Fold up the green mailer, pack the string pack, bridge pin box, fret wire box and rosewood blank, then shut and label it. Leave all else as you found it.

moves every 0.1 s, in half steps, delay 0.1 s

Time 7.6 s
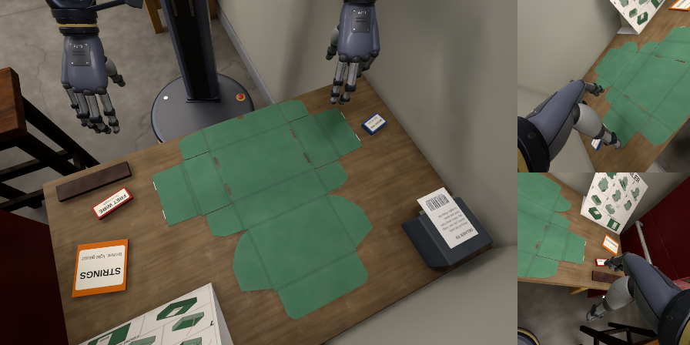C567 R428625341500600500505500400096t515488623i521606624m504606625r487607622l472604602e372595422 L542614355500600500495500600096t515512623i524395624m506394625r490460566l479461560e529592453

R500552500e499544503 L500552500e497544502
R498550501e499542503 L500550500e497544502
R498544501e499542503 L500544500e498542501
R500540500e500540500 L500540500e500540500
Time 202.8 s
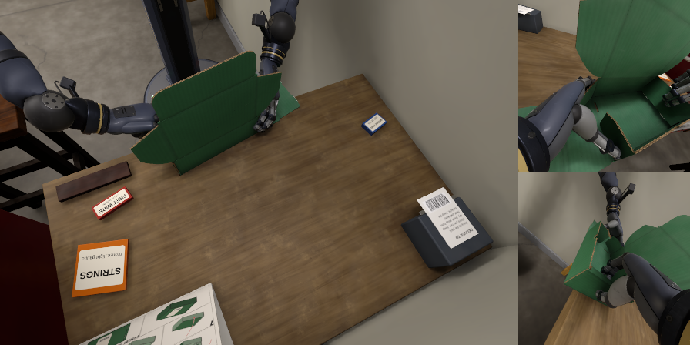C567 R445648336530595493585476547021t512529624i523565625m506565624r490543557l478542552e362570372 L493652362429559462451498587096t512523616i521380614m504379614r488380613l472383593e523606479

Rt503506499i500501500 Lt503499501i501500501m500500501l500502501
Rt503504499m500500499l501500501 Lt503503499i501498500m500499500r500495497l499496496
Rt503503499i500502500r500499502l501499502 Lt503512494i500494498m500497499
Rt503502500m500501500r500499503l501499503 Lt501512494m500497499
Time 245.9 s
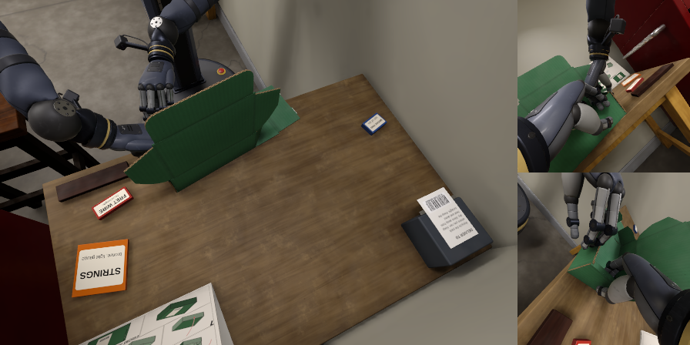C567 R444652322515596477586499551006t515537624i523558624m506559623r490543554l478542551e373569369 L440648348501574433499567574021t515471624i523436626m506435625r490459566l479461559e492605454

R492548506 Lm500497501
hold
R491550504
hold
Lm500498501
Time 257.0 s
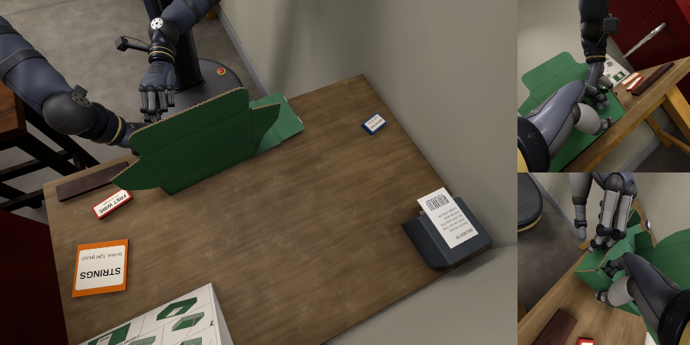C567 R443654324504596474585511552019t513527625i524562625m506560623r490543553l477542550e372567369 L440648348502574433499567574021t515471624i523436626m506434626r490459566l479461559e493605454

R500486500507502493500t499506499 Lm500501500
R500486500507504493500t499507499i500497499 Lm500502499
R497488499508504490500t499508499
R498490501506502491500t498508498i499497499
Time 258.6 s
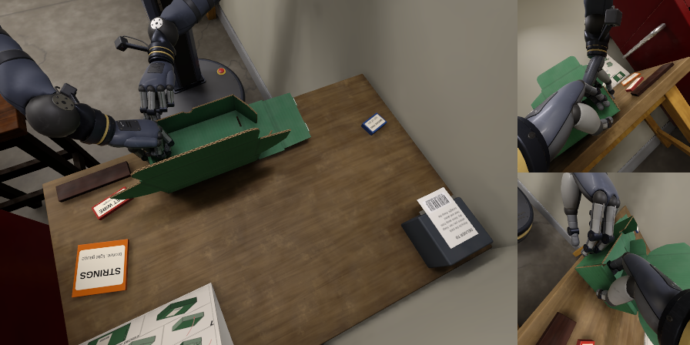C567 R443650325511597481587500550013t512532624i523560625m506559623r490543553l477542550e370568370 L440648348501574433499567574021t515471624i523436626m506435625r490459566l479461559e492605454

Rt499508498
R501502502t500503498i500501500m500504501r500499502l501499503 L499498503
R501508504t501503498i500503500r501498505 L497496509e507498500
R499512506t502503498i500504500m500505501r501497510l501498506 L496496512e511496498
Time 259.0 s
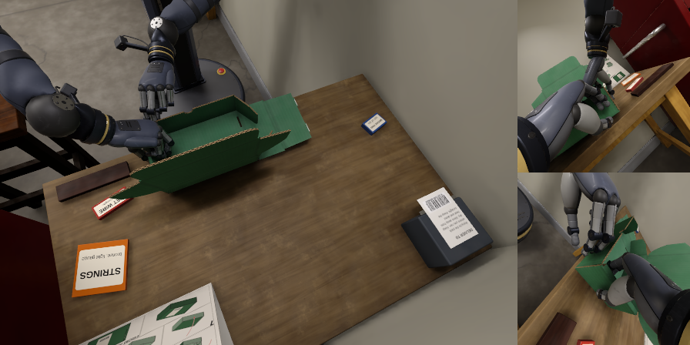C567 R443651325511597480587500550014t512531624i523561625m507561624r489542554l477541552e369568370 L440648348501574433499567574021t515471624i523436626m506435625r490459566l479461559e493605454

R499512506t503504498i500502500m500502501r501498508l501499503 L496496512e511496495
R501508504t503496499i500507500m500507501l501498503 L495494511e509500499
R501510504501500502500t502494500i500507501r500500505l501499503 L494496512e505502504
R499512503t502493500i500507500r500500505 L496498508
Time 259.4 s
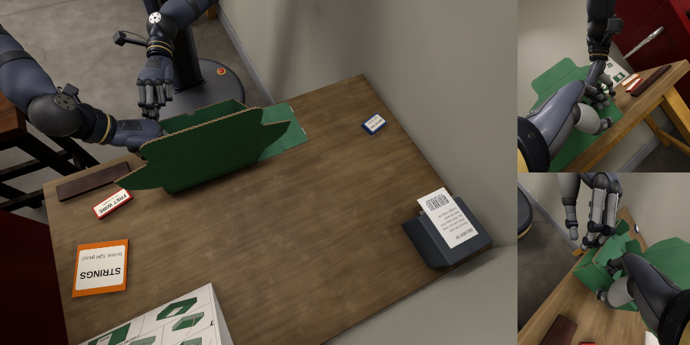C567 R443651326512597480587499550022t515530623i524568625m507567625r490540560l478539556e369568370 L438647351501574433499567574021t515471624i523436626m506435625r490459566l479461559e495604454

Rt500495501r499502509 L499500503
Rl501500502
R499512503t499498501r500502509
R499512503i500498500r500501508
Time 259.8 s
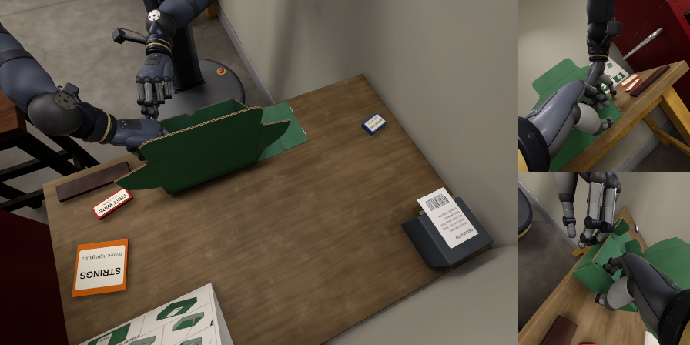C567 R443651326512597480587500549033t515524624i524573625m507570625r490541563l479538559e369568370 L438647352501574433499567574021t515471624i523436626m506435625r490459566l479461559e495605455

R499510503t500500501i500497500r500501509l500501500
R501506502
R501502502i500497500r500500509
R502496499r500500505
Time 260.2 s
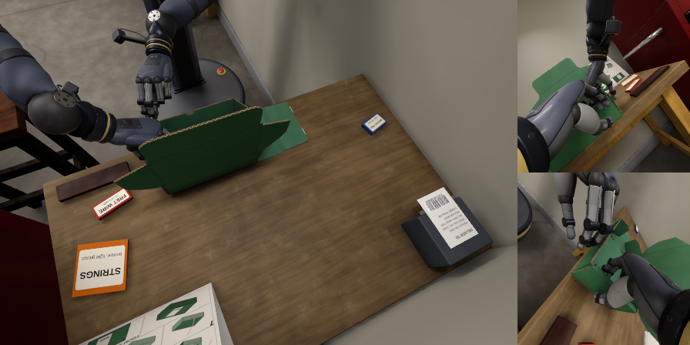C567 R443651326512597480587500550032t515523625i524571625m507570625r490541571l479539559e369568370 L438647352501574433499567574021t515471624i523436626m506435625r490459566l479461559e495605455

R502482496i500498500r500500498
R502484499r500500496
R500490500i500498500
Rt500502499i500498500r500500498
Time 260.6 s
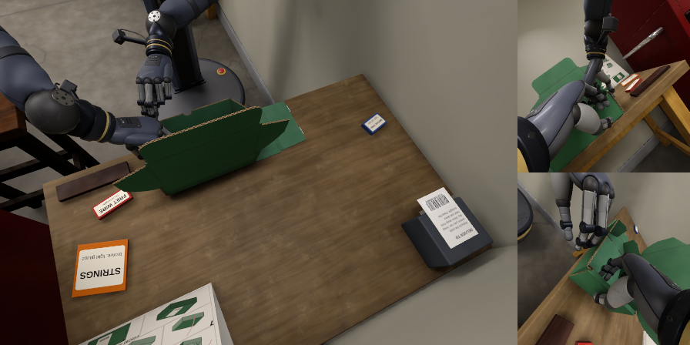C567 R443649326511597481587500550033t515523625i524570625m507570625r490541570l479539559e369567369 L438647352501574433499567574021t515471624i523436626m506435625r490459566l479461559e495605455

R500500500r500500498 L500500500
Rr500500498
hold
Rr500499498
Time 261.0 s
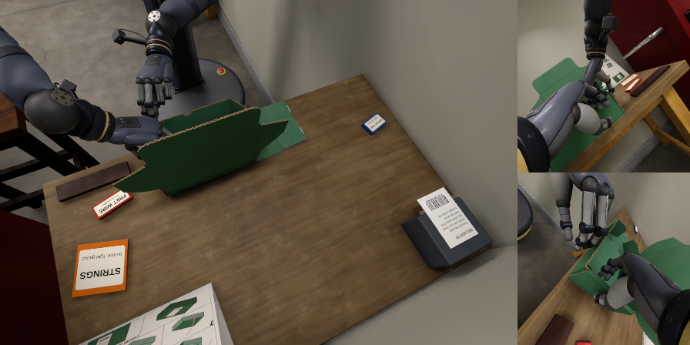C567 R443649325511597481587500550032t515523624i524570626m507570625r490541568l479539559e368567369 L438647352501574433499567574021t515471624i523436626m506435625r490459566l479461559e495605455

Rt499503500 L498498504
L498496504
L499498503
hold
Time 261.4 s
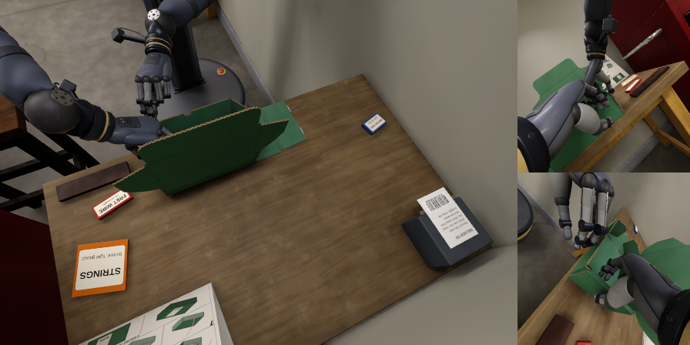C567 R443649326511597481587500550032t515523624i524570626m507570625r490540566l479539559e368567369 L438646352501574433499567574021t515471624i523436626m506435625r490459566l479461559e495605455

hold
R497502499t500501500m500495500
R494504499
R493506497m500495500
R493506497m500495500
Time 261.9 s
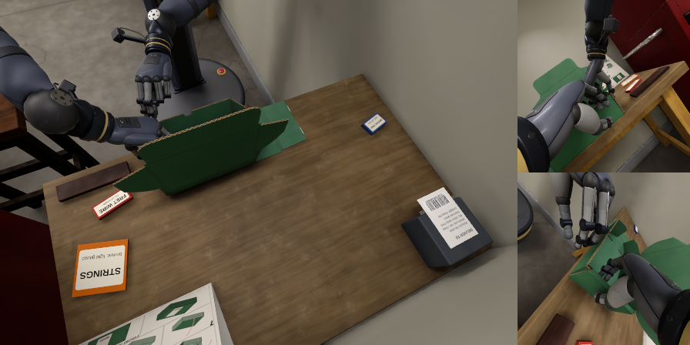C567 R443649325511597481587500550029t515524624i524570626m507567625r490540566l479539559e368567370 L438646353501574433499567574021t515471624i523436626m506435625r490459566l479461559e495605455

R494506499t501507499i500496499m500497499
R494506499t501508498m500497498r500500498l500500499
R496504498t501509498i499496499m500497498r500500497l500500498
R497502499i499496500m500496499l500500497
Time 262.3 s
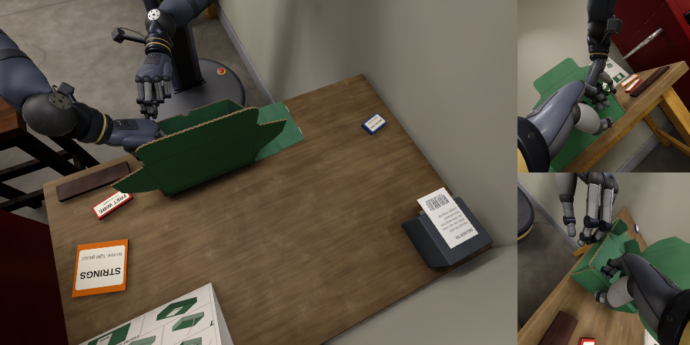C567 R441650325511597481587500550023t515528624i524567625m507563625r490540566l479539559e368568370 L438646352501574433499567574021t515471624i523436626m506435625r490459566l479461559e495605455

Rt500506499i499496499m499496499r500500497
R500500500t500506499i500496499m499495499l500501498
Rt501508499i500495499m499495499r500501498
Rt501509498m500495498r500501498l501501498
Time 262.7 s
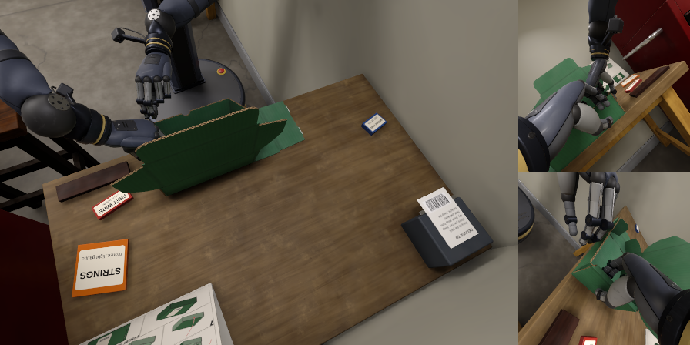C567 R441650325511597481587500550016t515531623i523563624m506561624r490540562l478540556e368568370 L438646352501574433499567574021t515471624i523436626m506435625r490459566l479461559e495605455

Rt501509497i500495499m500495498
Rt500509497i499494499m500494498r500501498
Rt500509498m500493498l500500499
Rt500508498i499495499
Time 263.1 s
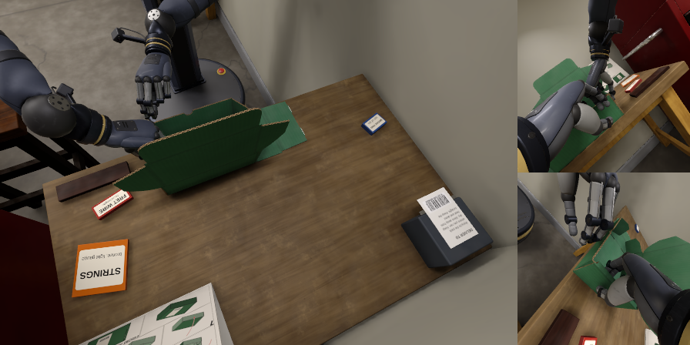C567 R441651325511597481587500550006t515537622i523559624m506557623r490541560l479541554e368568370 L438646352501574433499567574021t515471624i523436626m506435625r490459566l479461559e495605455

Rt501511497i499494498m500493497r500501499
Rt501513496i499493498m499492497l500500499
Rt501514495i499492497m499491496r500501499
Rt501515494i499492497m499490496r500500499
Rt502517494i499491497r499500498
Rt502518493i499490497m500489495l500501499
R500500500500498500500t502519492i499490496
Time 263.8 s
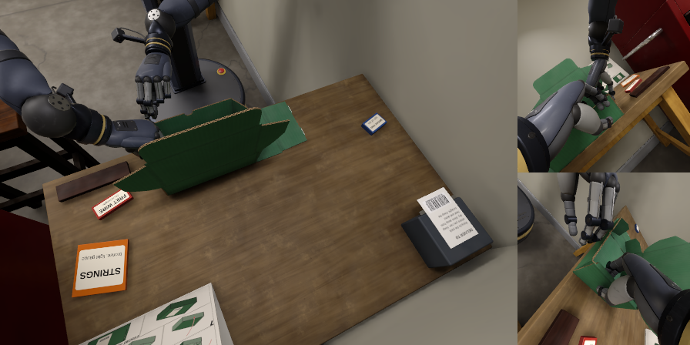C567 R441651325511597481587500550004t515537623i523557624m506556624r490542558l478541553e368568370 L438646352501574433499567574021t515471624i523436626m506435625r490459566l479461559e495605455

R500500500500494500500t502521492i498489496m500488494r500501499
R500500500500492500500t502522491i498488495m499487494l500500499e511496495
R500500500500490500500
R500500500500490500500
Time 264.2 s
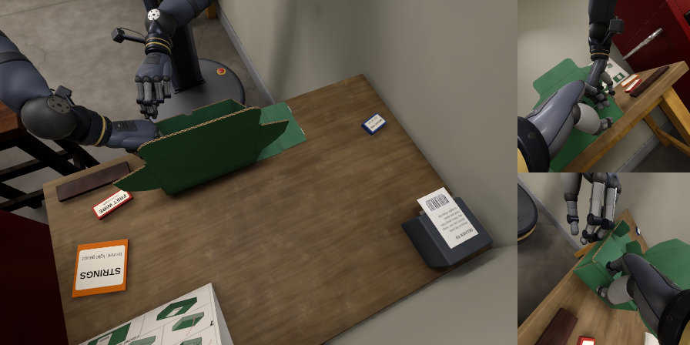C567 R441650325512597481584500553004t516537623i523557624m507555624r490543557l478542552e369568370 L438646352501574433499567574021t515471624i523436626m506435625r490459566l479461559e495605455

R500500500500490500500
R498500501500488500500t501526489i497487495m498487493r500500499
R498500501500488500500t501528487i497486494m498486492
R501500502500490500500i497485493
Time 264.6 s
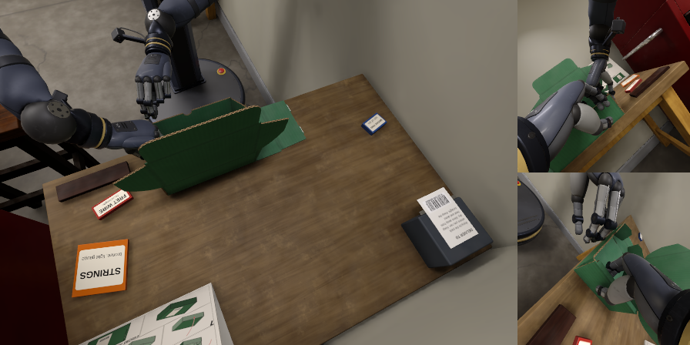C567 R441650325514597482580500560003t516538623i523558625m506554624r490543556l478542551e372568369 L438646352501574433499567574021t515471624i523436626m506435625r490459566l479461559e495605455

R500500500500490500500t501529486i498483493m499485492l501500500
R500500500500492500500t501530485
Ri498482492m499485491
Rt501532484
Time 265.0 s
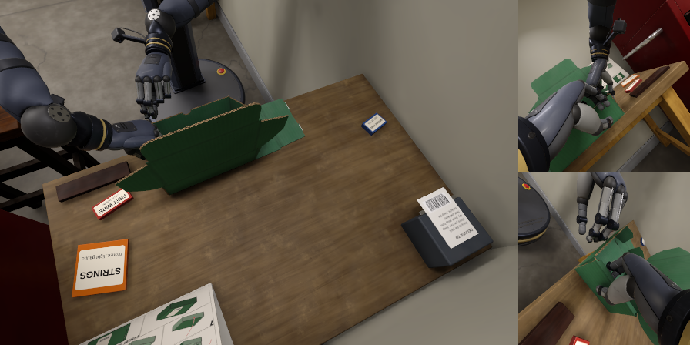C567 R441650325515597483576500565003t516538623i523558625m503553624r490543556l478542551e374568369 L438646352501574433499567574021t515471624i523436626m506435625r490459566l479461559e495605455

hold
hold
R500504500t498526488i498486494m496489494 L504502495
R500508500t497521491i498489496m496491496 L508506490
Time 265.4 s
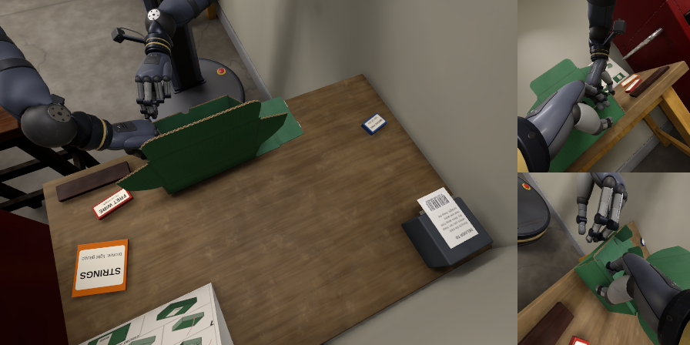C567 R441650325515597483576500565003t517537623i523557625m509554624r490543556l478542551e374568369 L438646352501574433499567574021t515471624i523436626m506435625r490459566l479461559e495605455

R500512500t496518493i499491496m498493496 L506506488
R502514499t496515495i499492497m500493497 L505504489
R502518499t496513495i499493497m500494497
R500520500t496512496m499495498 L502502496
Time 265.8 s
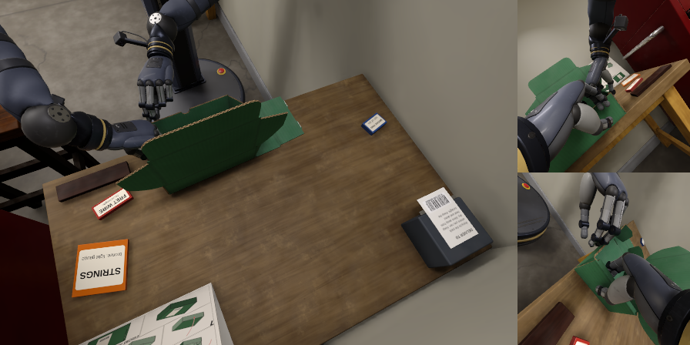C567 R441651325515597483576499565004t516537624i524558625m506554624r490543556l478542551e375569369 L439647351502574433499567574021t515471624i523436626m506435625r490459566l479461559e495604454

R500518500t496512496i499494498m500496498 L503502493
Rt497511496 L503502491
Ri499495499m500497499 L505502487
Rm500498499 L509504484
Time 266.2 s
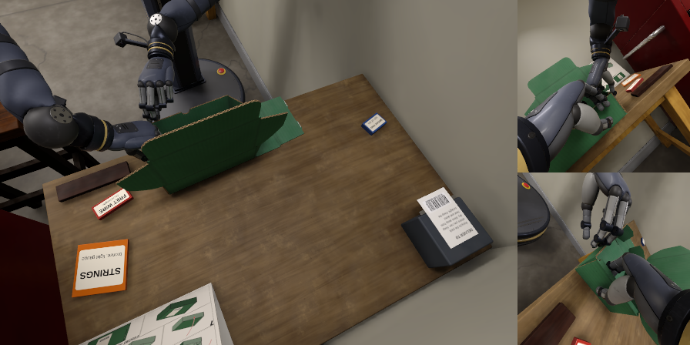C567 R441652325515597483576500565005t514536624i524557624m506554624r490543556l478542551e375569369 L439647350501574433499567574020t515471624i523436626m506436625r490459566l479461559e495604453

Rt498511496 L507504485
Rt498510497 L505504489
Lm500498501
hold
Lm500496502
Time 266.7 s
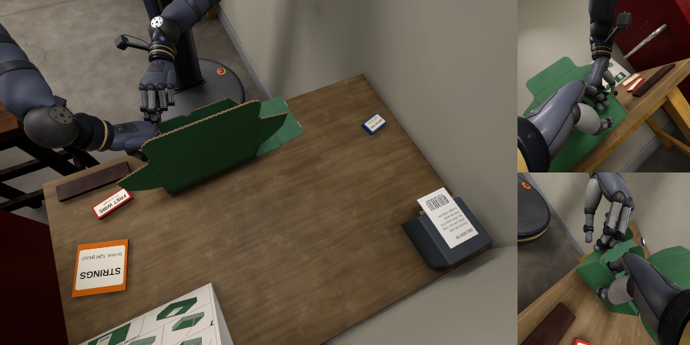C567 R441652325515597483576500565006t514535624i523557625m506554624r490543556l478542551e375570369 L440647348501574433499567574020t515471624i523436626m506437625r490459566l479461559e494603452

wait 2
Rt499517494i499492497m500495498 L502502506t500508500i500491500m500486502
Rt500522492i498489496m499492497 L503500518t500516500i500483500m499476501
Rt500522491 L502494520t500524500i500476500m499470499
Rt500522491i498489495 L501490516t500524500i500476499m499463495
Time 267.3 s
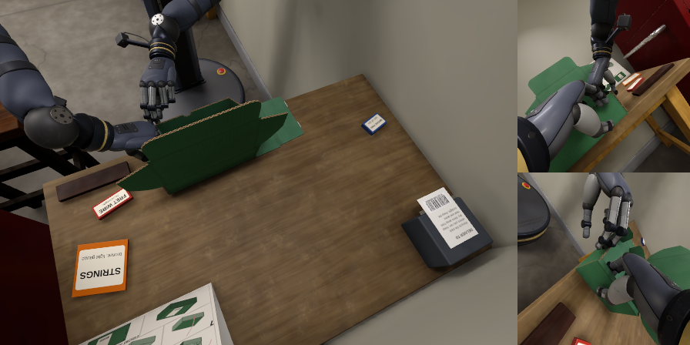C567 R441652325515597483576500565004t514536624i523557625m506554624r490543556l478542551e375569369 L440647351501574433499567574043t515481625i523424626m506422626r490459566l479461559e495604454

L502488511m499469494
L502484506501498502500m500492499
L516474501506492508500i500498500m501508503e516498501
L535462495511482516500t500501500m501513504e520496501
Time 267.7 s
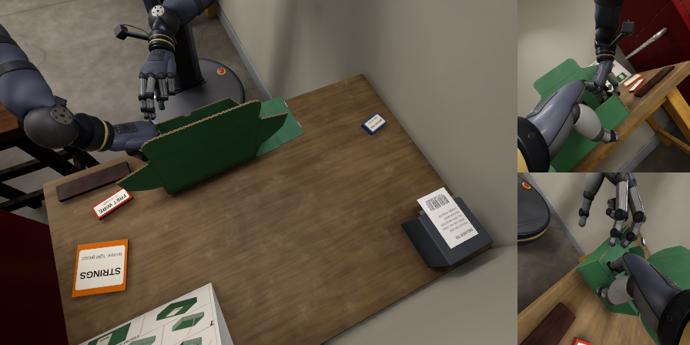C567 R441652325515597483576500565004t514536624i523557624m505553624r490543556l478542551e375569369 L441643353501575434497566575088t515502624i523404625m505393622r490459566l479461559e498605456

L563448488517466527500m501508502e518498502
L583440486523456537500m500504500e516498501
L597442486525452543500e516496499
L603452484523450545500m500501500e512494496
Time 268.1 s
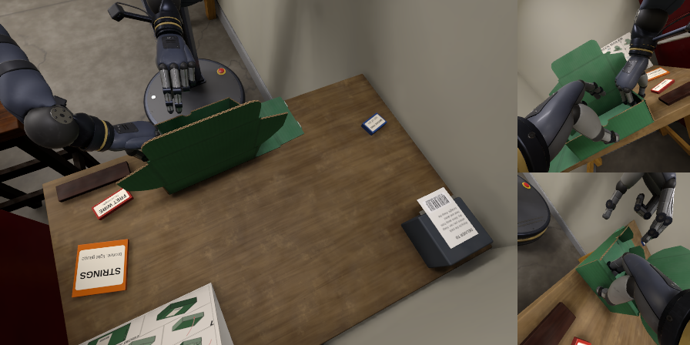C567 R441652325515597483576500565004t514536623i523557624m505553624r490543556l478542551e375569369 L455632351499583445463551578083t515502624i523404625m506404625r490459566l479461559e502605456

L604474482518454544500e508496497
L602492478508456540500e507498500
L607504475500452542500e505502504
L614510472493448546500e502502503
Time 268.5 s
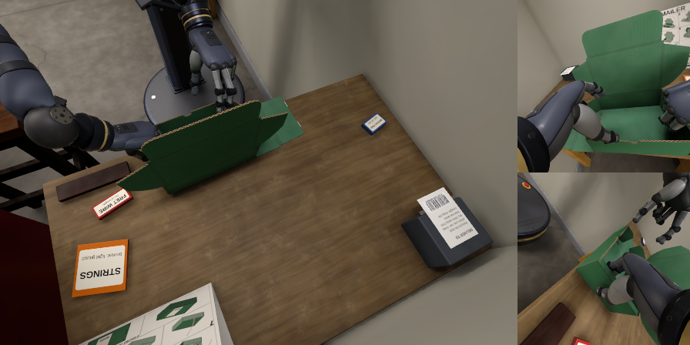C567 R441652325515597483576500565004t514536623i523557624m505553624r490543556l478542551e375569369 L478627348488587451425525562083t515502625i523404625m506404625r490459566l479461559e505604456

L617514468488446550500
L615516467485444549500
L605518469483448543500
L590518472485456537500
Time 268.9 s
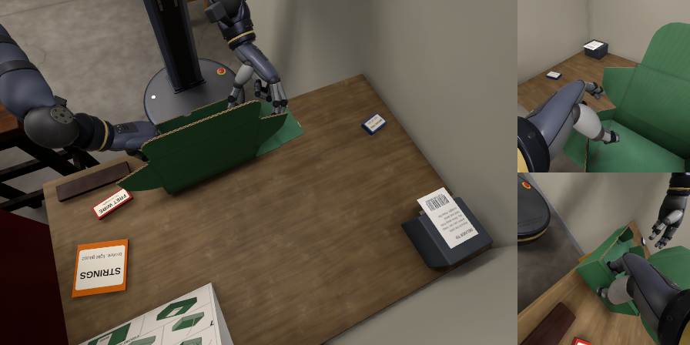C567 R441652325515597482576500565004t514536623i523557624m505553624r490543556l478542551e375569369 L502629341480575437403496525083t515502625i523404625m506404625r490459566l479461559e504604456

L566518476486468529500
L545518484488480521500t500497500i500503500m500503500
L523522494488498508500t500494501i500504501e514504513
L507526503489518495500t500498500i500503500
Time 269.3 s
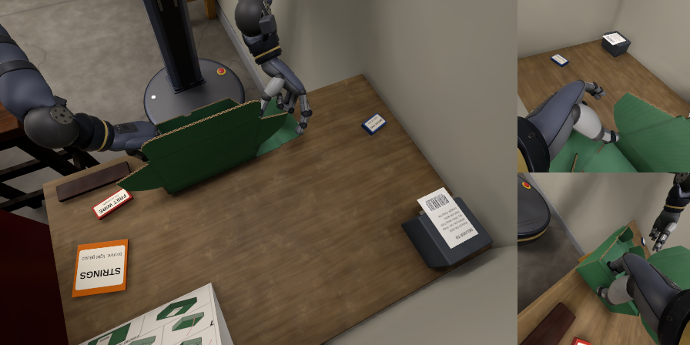C567 R441652325515597483576500565004t514536623i523557624m505553624r490543556l478542551e375569369 L515633337480564426403478507080t515501625i523406625m506406625r490459566l479461559e503603454

L500532507486540487500t500494500i500504500m500503500
L498536508482558481500t500486500i500507500m500507500r500500497l500500498
L497542509477570474500t500498500i500501500m500502500r500501500l500501500e582486541
L492542510476576473500t500505500i500497500m500498500r500500501l500500501e595462522
